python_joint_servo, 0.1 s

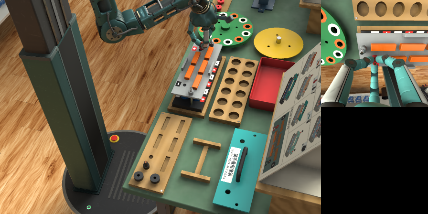R joints -29 -1 110 16 -75 156, 364 188 112, -4 -3 -100, -59 -80 5, 7, tips 0 -10 151, 11 6 151, -11 6 151. Torso joints 803. Base. Camera 563 -1014 1114, -21 64 -74, 97 22 -8
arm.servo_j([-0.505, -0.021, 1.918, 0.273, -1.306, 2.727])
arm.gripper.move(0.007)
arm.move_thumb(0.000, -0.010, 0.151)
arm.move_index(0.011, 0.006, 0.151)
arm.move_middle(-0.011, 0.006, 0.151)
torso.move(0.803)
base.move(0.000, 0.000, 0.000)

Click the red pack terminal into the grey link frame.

arm.servo_j([-0.501, -0.020, 1.934, 0.273, -1.331, 2.731])
arm.gripper.move(0.000)
arm.move_thumb(0.000, 0.000, 0.146)
arm.move_index(-0.012, -0.002, 0.136)
arm.move_middle(0.012, -0.001, 0.136)
